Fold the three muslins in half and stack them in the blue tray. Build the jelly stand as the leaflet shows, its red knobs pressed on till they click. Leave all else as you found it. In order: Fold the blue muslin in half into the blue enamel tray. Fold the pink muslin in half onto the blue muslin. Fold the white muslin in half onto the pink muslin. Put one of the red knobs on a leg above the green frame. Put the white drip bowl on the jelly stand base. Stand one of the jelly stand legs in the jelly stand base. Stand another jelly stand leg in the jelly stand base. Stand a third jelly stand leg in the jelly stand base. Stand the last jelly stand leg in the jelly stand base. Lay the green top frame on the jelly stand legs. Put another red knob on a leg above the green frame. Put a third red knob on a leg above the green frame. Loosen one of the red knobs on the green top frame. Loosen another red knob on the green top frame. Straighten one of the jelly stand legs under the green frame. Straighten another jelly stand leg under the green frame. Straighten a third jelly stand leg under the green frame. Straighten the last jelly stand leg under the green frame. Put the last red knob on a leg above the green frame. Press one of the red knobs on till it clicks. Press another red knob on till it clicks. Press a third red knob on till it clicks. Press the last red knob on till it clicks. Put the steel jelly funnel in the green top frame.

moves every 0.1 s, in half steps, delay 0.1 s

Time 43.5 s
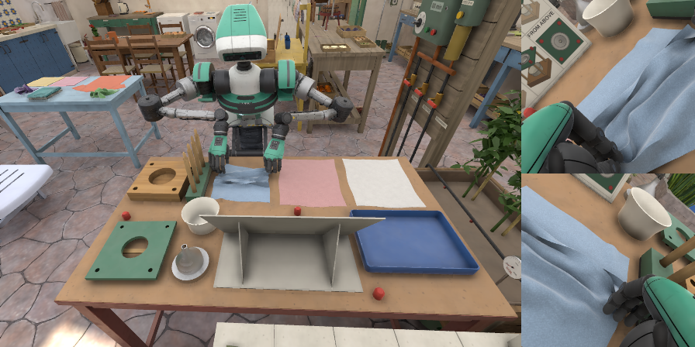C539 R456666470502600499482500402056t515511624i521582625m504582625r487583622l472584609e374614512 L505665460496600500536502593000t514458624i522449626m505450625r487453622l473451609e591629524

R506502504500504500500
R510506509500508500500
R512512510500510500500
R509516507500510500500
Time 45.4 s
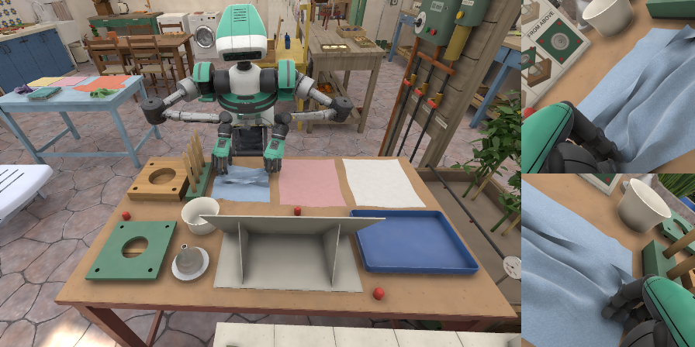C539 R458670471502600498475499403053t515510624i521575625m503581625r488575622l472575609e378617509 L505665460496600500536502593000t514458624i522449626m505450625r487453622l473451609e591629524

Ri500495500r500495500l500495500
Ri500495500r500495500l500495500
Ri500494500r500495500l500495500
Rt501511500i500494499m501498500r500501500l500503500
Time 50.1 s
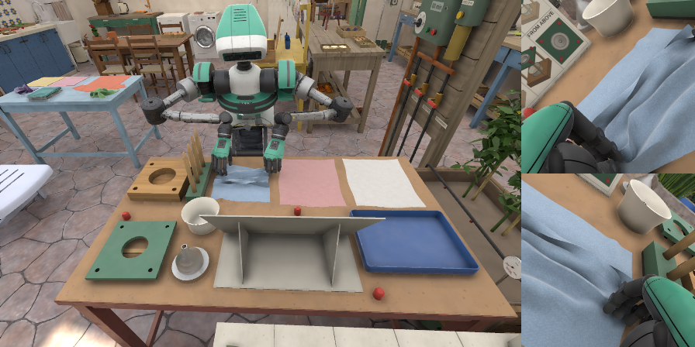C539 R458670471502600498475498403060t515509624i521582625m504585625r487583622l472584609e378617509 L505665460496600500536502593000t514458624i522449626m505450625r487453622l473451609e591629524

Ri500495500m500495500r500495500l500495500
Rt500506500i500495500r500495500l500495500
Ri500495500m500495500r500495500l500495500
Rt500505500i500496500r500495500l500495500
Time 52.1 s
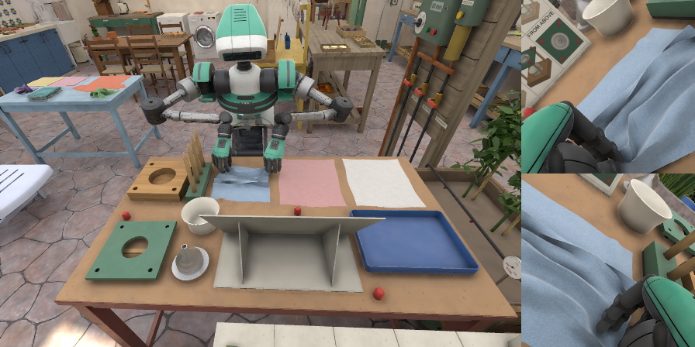C539 R458669471502600498476499403029t515517625i521555625m504567625r487549622l472552609e378617509 L505665460496600500536502593000t514458624i522449626m505450625r487453622l473451609e591629524

Ri500495500m500495500
Ri500495499m500496500
Ri500494499m500495500
Rm500495500
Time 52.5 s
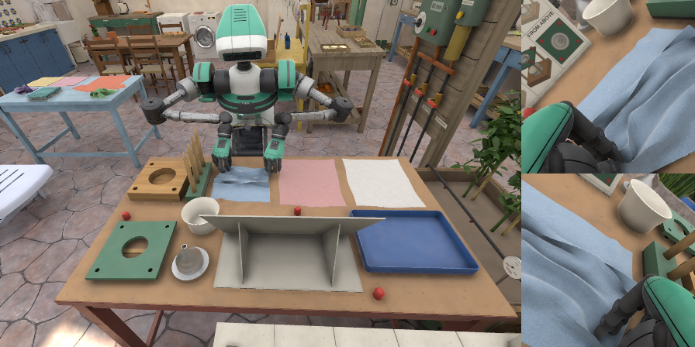C539 R458669471502600498476499403023t515517625i521549625m504562625r487547622l472548609e378617509 L505665460496600500536502593000t514458624i522449626m505450625r487453622l473451609e591629524

Rm500495500
Rm500495500
Rt500506500i500501501m500499500r500502500l500501500
Rt500514499i500499500m500498499l500502500
Rt501516498i500497499m500497499r500501500
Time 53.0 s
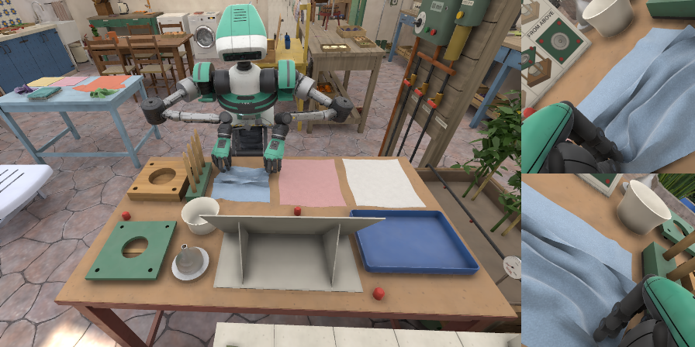C539 R458669470502600498476498403020t515519625i521547625m504560626r487548622l472549609e378617509 L505665460496600500536502593000t514458624i522449626m505450625r487453622l473451609e591629524

Rt501516498i500496499m500496499r500498500l501500500
Rt501513498i500497499
Rm500497499l500499500
Rt500509498m500498500
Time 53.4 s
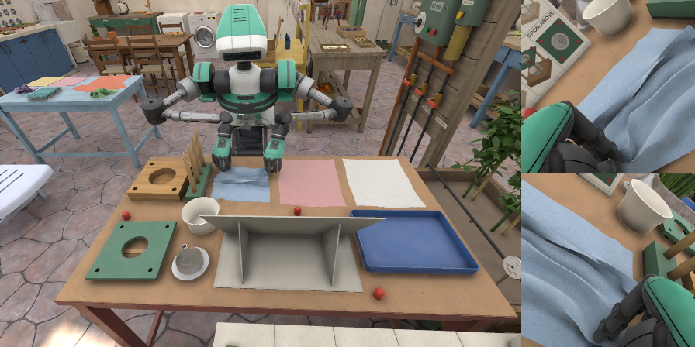C539 R458669471502600498476499403006t515529624i521545624m504555624r487547622l473549609e378617509 L505665460496600500536502593000t514458624i522449626m505450625r487453622l473451609e591629524

Rt500509498m500498500
hold
Rt501511498i499497499m500498500
Rt501515496i499495498m500497499
R497502499t501516496
R498500501i499494497m500497499
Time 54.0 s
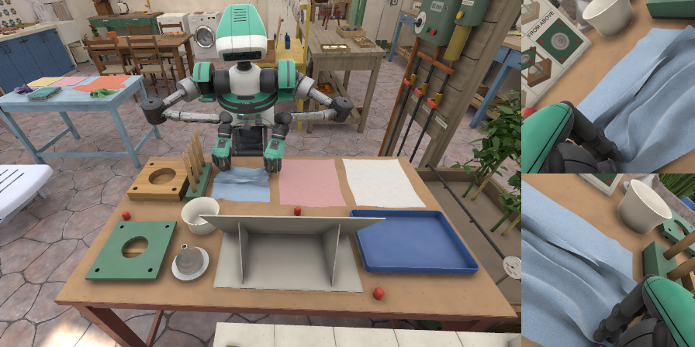C539 R458669471502600498476499403002t515532624i521546624m504553625r487546622l472549609e378617509 L505665460496600500536502593000t514458624i522449626m505450625r487453622l473451609e591629524

R498498501t501514496
R498496501
R500492500
R500486500
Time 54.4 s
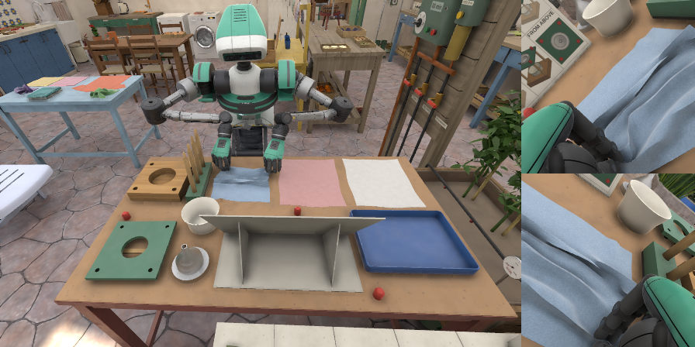C539 R458669471502600498475499403001t515534624i520548625m504552625r487546622l472549609e378616509 L505665460496600500536502593000t514458624i522449626m505450625r487453622l473451609e591629524

R500482500
R500480500
R500482500
R500488500
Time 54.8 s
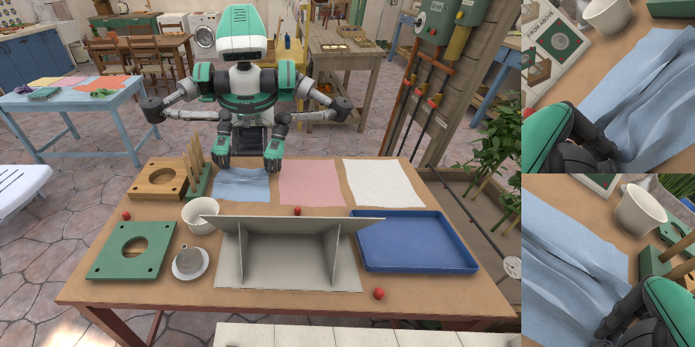C539 R458666471502600498475499403000t515535624i520548625m504552624r487546622l472549609e378615509 L505665460496600500536502593000t514458624i522449626m505450625r487453622l473451609e591629524

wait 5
R501500502
hold
hold
R500500500
hold
hold
R499494498 L500492500
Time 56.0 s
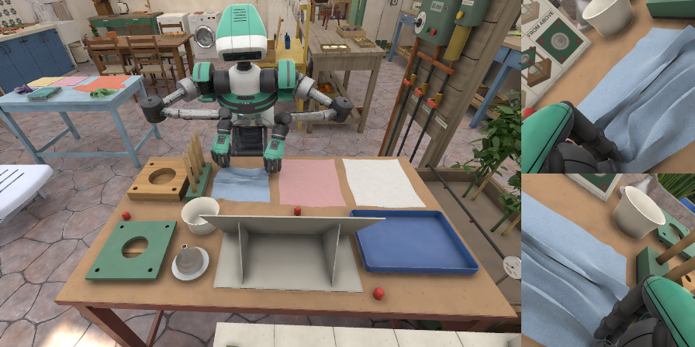C539 R458665471502600498476499403000t515535624i520548625m504552624r487546622l472549609e378615509 L505665460496600500536502593000t514458624i522449626m505450625r487453622l473451609e591629524

R499486496500496500500 L500486500500498500500
R498476494500494500500 L500476500500496500500
R498470494500490500500 L499470503499494498500
R499466492500490500500 L499466503499494498500
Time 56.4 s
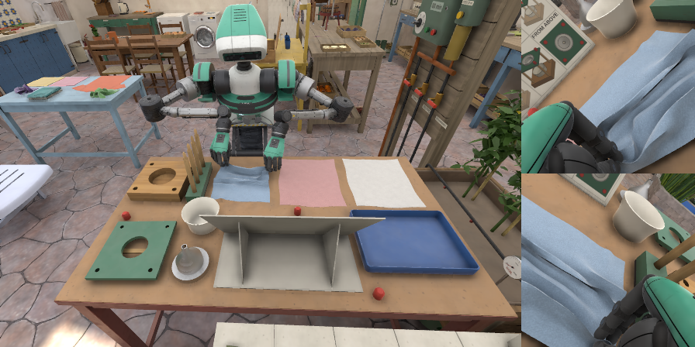C539 R458661470502600498479499402000t515535624i520548625m504552624r487546622l472549609e377613509 L505661460496600499534502594000t514458624i522449626m505450625r487453622l473451609e590628523

R499468492500490500500 L499468503500494500500
R498474494498492501500 L500472500500494500500
R499480496 L500480500
R499488498499498498500 L500490500500498500500
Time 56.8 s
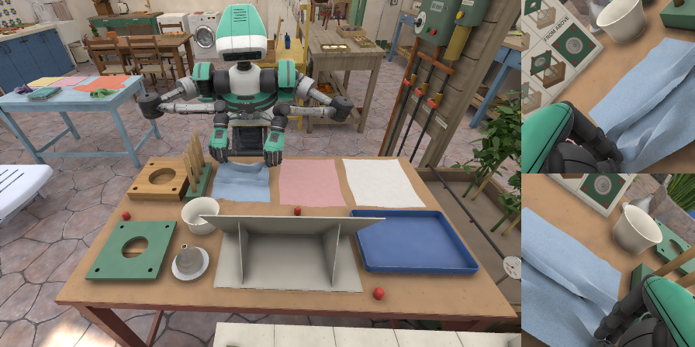C539 R457656469502600498485498401000t515535624i520548625m504552624r487546622l472549609e376611510 L505656460497600499530502595000t514458624i522449626m505450625r487453622l473451609e590627521

L501496502
R500500500500498500500
hold
hold
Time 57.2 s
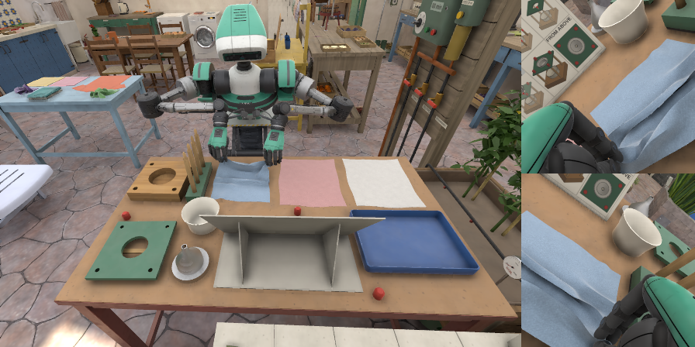C539 R457655468502600498486498401000t515535624i520548625m504552624r487546622l472549609e375610511 L505655460496600499530502595000t514458624i522449626m505450625r487453622l473451609e589627521

R501492497 L499490498
R500480494498498501500 L500480496498498501500
R499466487497496499500 L501466491496498501500
R500456483496494500500 L503458490496496501500
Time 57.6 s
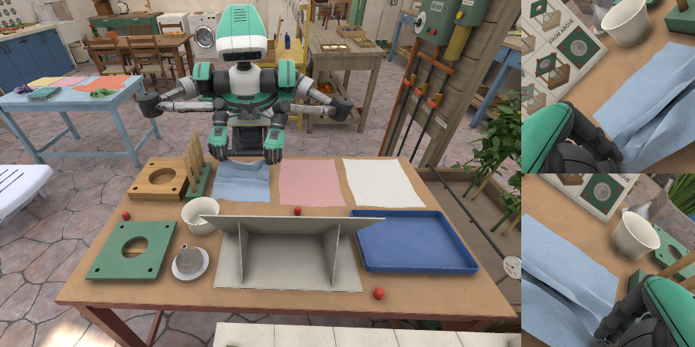C539 R457652467502600497487497401000t515535624i520548625m504552624r487546622l472549609e375609511 L505651459496600498529503596000t514458624i522449626m505450625r487453622l473451609e589626520

R500446478494494500500 L504448488496496500500
R501440476494492500500 L505440485494496500500
R501436474494492500500 L504436483494496502500e494476485
R501436476494492500500 L504436483494494502500e494474485
